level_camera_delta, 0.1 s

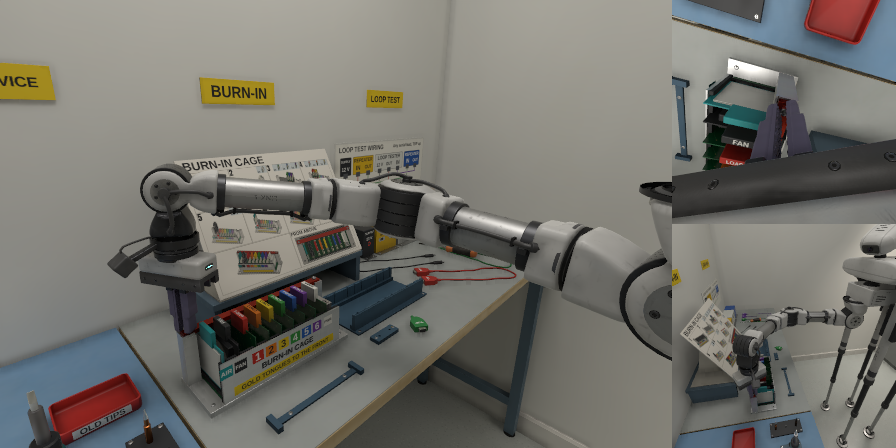R -244 329 520, 0 100 -2, -96 0 29, 8. Base. Camera 1311, 0 29 96, 100 -1 0

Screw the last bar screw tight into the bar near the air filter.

R501500502500564499492 B500500500
